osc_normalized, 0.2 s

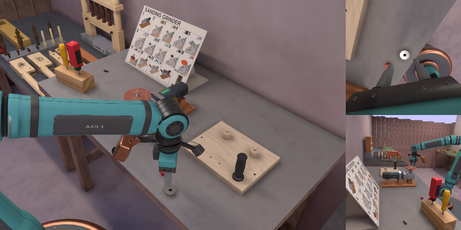R 455 66 81, 0 1 -100, -28 -96 -1, 53. Base. Camera 341 -538 810, 16 76 -63, 98 -20 0

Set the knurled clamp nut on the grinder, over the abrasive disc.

[0.005, -0.011, -0.084, -0.002, 0.000, 0.113, 0.05, 0.000, 0.000, 0.000]
